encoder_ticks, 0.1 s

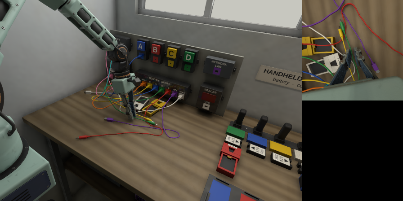R joints -40 54 -42 103 30 37 71, 525 5 826, 3 -26 -97, -99 -11 0, 14. Torso joints 365. Base. Camera -10 -394 1307, 75 42 -52, 53 -84 8
1593,2658,1573,3221,2391,2470,2850,14,365,0,0,2048

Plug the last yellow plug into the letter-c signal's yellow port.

1593,2658,1574,3221,2392,2470,2850,14,365,0,0,2048
